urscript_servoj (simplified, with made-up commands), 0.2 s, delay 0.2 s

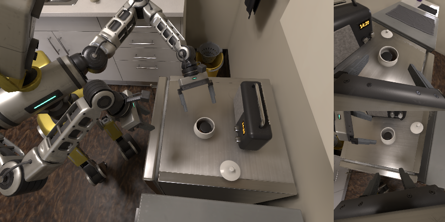R joints 92 -17 -66 77 -105 89 23, 370 233 212, 17 42 -89, 93 -37 1, 53. L joints 52 114 -68 114 -42 26 -50, 403 452 121, 74 -30 -60, -38 -93 -1, 110. Torso joints 362. Camera 653 125 748, -43 28 -86, 63 77 -6
right: servoj([1.6085, -0.2904, -1.1478, 1.3439, -1.8300, 1.5493, 0.3988])
right: rq_move(133)
left: servoj([0.9024, 1.9840, -1.1912, 1.9852, -0.7343, 0.4456, -0.8743])
left: rq_move(0)
set_torso([0.362])

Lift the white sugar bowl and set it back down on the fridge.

left: servoj([0.8904, 2.0000, -1.1604, 1.9858, -0.7400, 0.4770, -0.8476])
